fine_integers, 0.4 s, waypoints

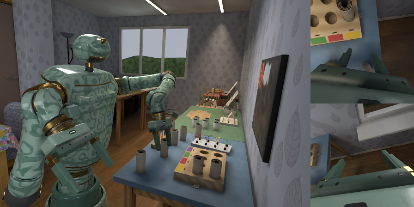R 455 -408 242, 71 1 -70, 0 -100 -1, 110. L 482 36 142, 28 -10 -95, -37 -93 -1, 62. Base. Camera 730 -740 502, -36 91 -20, 93 37 5
45478,-40811,24210,-28898,29,-12097,11000,48159,3626,14200,30018,-5800,4687,6158,0,0,0

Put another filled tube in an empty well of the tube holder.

45486,-40820,24205,-28903,33,-12098,11000,39447,2142,12947,29099,-8398,4334,6158,4,-17,-1
